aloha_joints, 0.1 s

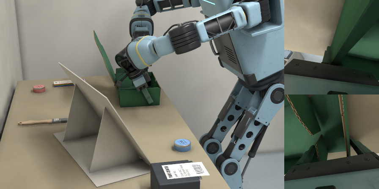R joints 101 36 -107 111 72 -69 84, 416 -141 21, 2 5 -100, -9 -99 -5, 110. L joints 100 22 -105 78 104 -86 50, 441 128 27, -44 5 -90, -9 -100 -1, 9. Torso joints 445. Base. Camera 833 1857 671, -19 -92 -33, -98 21 -1
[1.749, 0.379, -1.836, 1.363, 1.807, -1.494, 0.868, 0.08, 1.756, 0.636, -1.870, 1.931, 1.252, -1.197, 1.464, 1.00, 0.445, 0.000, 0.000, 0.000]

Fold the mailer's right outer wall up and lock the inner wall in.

[1.728, 0.346, -1.844, 1.296, 1.835, -1.531, 0.831, 0.00, 1.755, 0.709, -1.828, 1.978, 1.271, -1.120, 1.414, 1.00, 0.444, 0.000, 0.000, 0.000]
